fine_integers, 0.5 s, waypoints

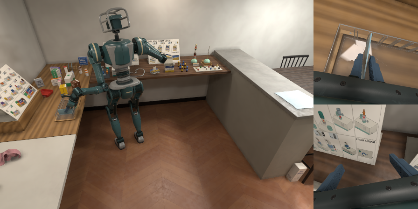R 412 -351 987, 64 8 -76, 13 -99 1, 110. L -225 569 847, 21 58 -78, 95 -32 1, 16. Base. Camera -1645 493 1776, 72 -39 -58, -47 -88 1
41175,-35091,98721,-29060,-1950,-10686,11000,-22497,56877,84669,-21559,-15571,-7631,1609,0,0,0

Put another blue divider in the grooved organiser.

41199,-35081,98728,-29061,-1953,-10691,11000,-21546,57142,89331,-21669,-15451,-7672,1663,-20,-7,0
